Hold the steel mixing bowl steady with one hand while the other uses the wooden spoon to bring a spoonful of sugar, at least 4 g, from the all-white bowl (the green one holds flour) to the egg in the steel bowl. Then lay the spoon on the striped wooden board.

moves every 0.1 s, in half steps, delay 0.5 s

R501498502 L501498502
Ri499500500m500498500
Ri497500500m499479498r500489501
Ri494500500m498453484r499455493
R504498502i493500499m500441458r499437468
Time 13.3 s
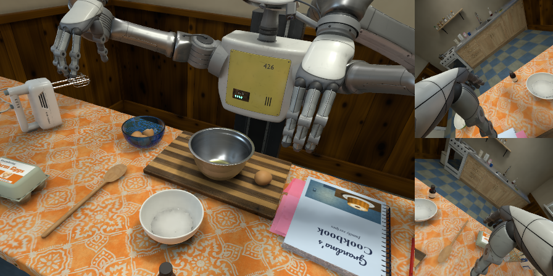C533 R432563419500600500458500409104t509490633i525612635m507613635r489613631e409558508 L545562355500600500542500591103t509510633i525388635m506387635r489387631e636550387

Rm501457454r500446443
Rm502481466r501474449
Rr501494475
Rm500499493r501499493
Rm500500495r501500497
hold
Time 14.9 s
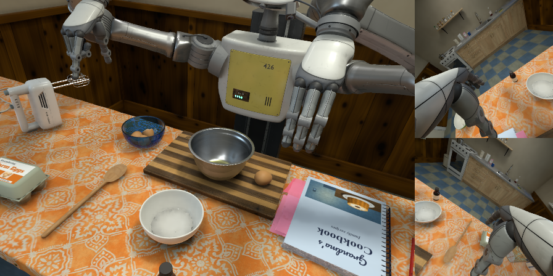C533 R436565419509600500460503409073t509490633i517612634m507547580r489544571e408559509 L545562355500600500542500591103t509510633i525388635m506387635r489387631e636550387

R554496509501504442500e494520519
R554486509503508433500e495518524
R550474507507512425500e495520526
R541462504509516418500e495524526
R526450498513520413500e496520528
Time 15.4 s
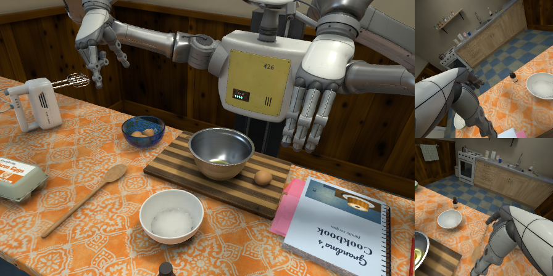C533 R449568420544590499464516408073t509490633i517612634m507547580r489544571e407563513 L545562355500600500542500591103t509510633i525388635m506387635r489387631e636550387

R506440491516526408500e497518532
R485432484520532403500e497522532
R470422477525532399500e498518527
R462406473528530394500e499512516
R454398469530526390500e500506510
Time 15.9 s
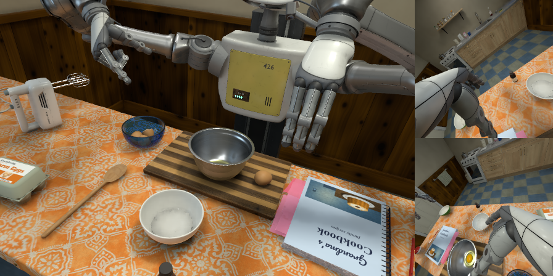C533 R463559421590543495474544414073t509490633i517612634m507547580r489544571e406567521 L545562355500600500542500591103t509510633i525388635m506387635r489387631e636550387

R440404463536522388500e500506503
R419422458542520386500e499508498
R402450453547518382500e498510501
R389480448550518380500e500504503
R384514445555516379500e500506503
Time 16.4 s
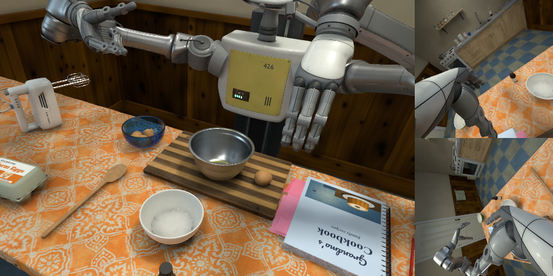C533 R455534413587461469509573432073t509490633i517612634m507547580r489544571e405569528 L544562355500600500542500591103t509510633i525388635m506387635r489387631e636550387

R387550445560514380500e499508498
R396586451563512381500e499508498
R413614457563510381500e500504503
R434638469566508381500
R460654480568508384500
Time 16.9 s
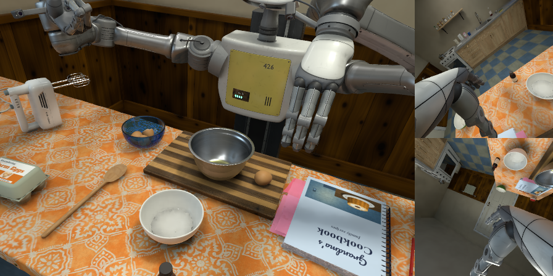C533 R425522399513427433572553456073t509490633i517612634m507547580r489544571e405570529 L544562355500600500542500591103t509510633i525388635m506387635r489387631e636550387

R481662492569508389500
R500664497571510397500e499502488
R515650496575512417500e497508470
R537638500577504435500e497510452
R555614507574498445500e499504441
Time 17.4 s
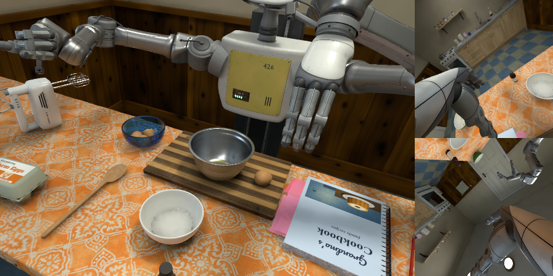C533 R402556387460498409590483461073t509490633i517612634m507547580r489544571e405571530 L545562355500600500542500591103t509510633i525388635m506387635r489387631e636550387

R573592518570492450500e501500444
R586570531566486455500e503496443
R590548540561480462500e504498445
R583526538552476473500e506494441
R564506525540472487500e508492434
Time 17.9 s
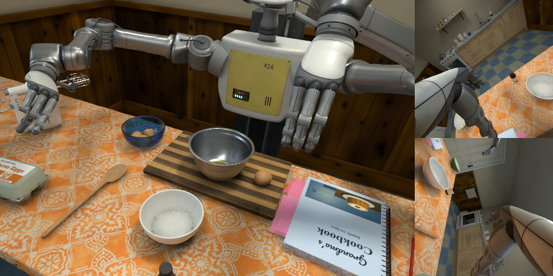C533 R408599388481576437563460433073t509490633i517612634m507547580r489544571e405572523 L544562355500600500542500591103t509510633i525388635m506387635r489387631e636550387

R540490510527466502500e511488432
R523480500517464512500e514486432
R515476496512466516500e516484438
R513476498508468514500e516486441
R512478499507472512500e516486451
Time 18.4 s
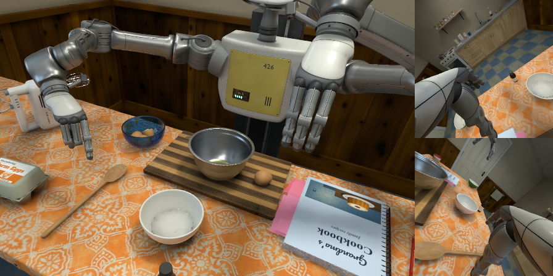C533 R430612398514598482566478428073t509490633i517612634m507547580r489544571e406570510 L545562355500600500542500591103t509510633i525388635m506387635r489387631e636550387

R508480501506478511500e513490458
R507482500505482506500e513488468
R506486501504488505500e510492473
R504492502502492503500
hold
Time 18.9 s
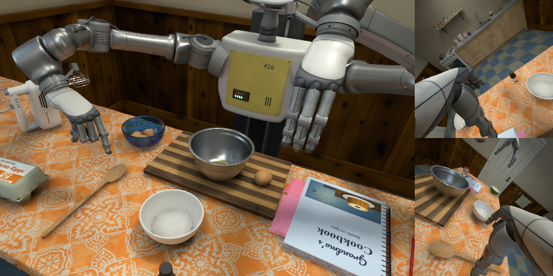C533 R434607398506600496586493450073t509490633i517612634m507547580r489544571e410565496 L545562355500600500542500591103t509510633i525388635m506387635r489387631e636550387

R501496502
hold
hold
hold
hold
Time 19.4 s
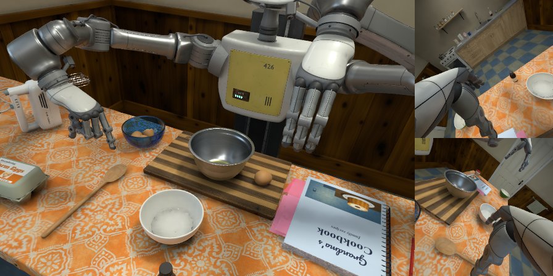C533 R434604398502600499591498459073t509490633i517612634m507547580r489544571e411563492 L545562355500600500542500591103t509510633i525388635m506387635r489387631e636550387

hold
R502496503
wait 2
R502498503
hold
Rt500503501i499497501
R503504500t501506501i499490502
R502514499t501509501i499487502
R499526496t502510500i500487500
R498534494t501509500i500490498
R497546492t501509499i500491495
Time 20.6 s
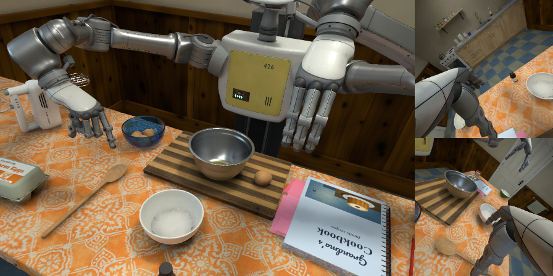C533 R434604398502600499591498459073t509490633i517612634m507547580r489544571e411563492 L545562355500600500542500591103t509510633i525388635m506387635r489387631e636550387

R497556492t502509495i500491492
R497562492t502510492i500490490e502524486
R496560491t503510490i501490493e503524480
R496556491t502510492i501490496
R497554492t502510495i501490499
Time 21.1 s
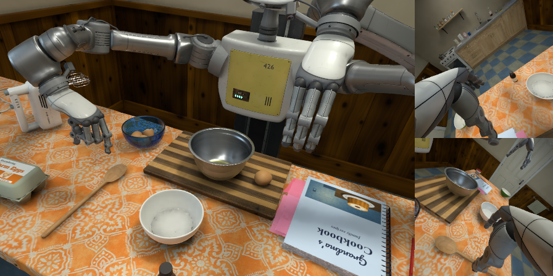C533 R434610397502600499591498459051t511503634i516594634m507547580r489544571e411567491 L545562355500600500542500591103t509510633i525388635m506387635r489387631e636550387

R498550494t502508498i501495500
R498546494i501495500
R498540494t501504500
R499538496t501504500i500497500
R500528497
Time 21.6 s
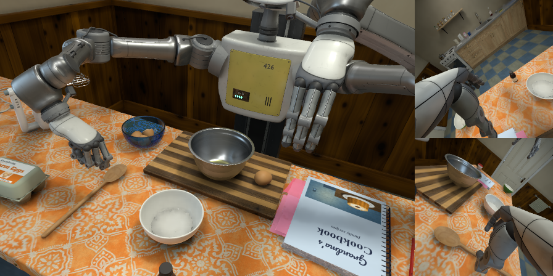C533 R433626394502600500591498459027t514519623i517578624m507547580r489544571e411574488 L545562355500600500542500591103t509510633i525388635m506387635r489387631e636550387

R502518499t500501500
R502508499t500505499i501493498m500500498r500500499
R500506500t500501500i500499500m500501500r500499500
Rt500503500i500497499r500500499
Rt500500501i499503501m500500501r500500501
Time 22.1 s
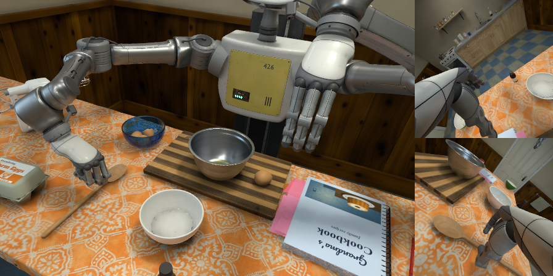C533 R432638392502600500591498459015t516528622i518572624m507547580r489544571e412580486 L545562355500600500542500591103t509510633i525388635m506387635r489387631e636550387

hold
hold
R501498502
R500502500
R498506497
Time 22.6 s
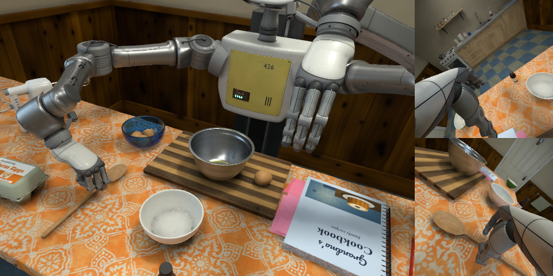C533 R432640392502600499591498459012t516531622i518570624m507547580r489543572e412581486 L545562355500600500542500591103t509510633i525388635m506387635r489387631e636550387

R498508497
R499510498e503504488
R501510502e503500490
R501508502
R501506502
R501508502
R501510502
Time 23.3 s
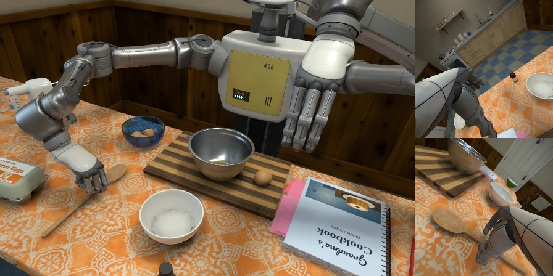C533 R431642391502600499591498459012t516531622i518571624m507547580r489543572e412582485 L545562355500600500542500591103t509510633i525388635m506387635r489387631e636550387

R501510502
R501508502
R502510503
R501498502
hold
